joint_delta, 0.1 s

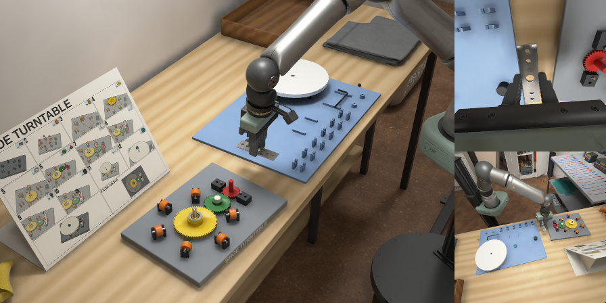R joints 44 47 43 86 -41 63 73, 597 -189 88, -2 -10 -99, 89 46 -6, 27. Torso joints 465. Base. Camera 1254 827 1003, -39 -69 -61, -87 50 -1

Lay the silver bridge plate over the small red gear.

R439539492408502529533473 B500500500
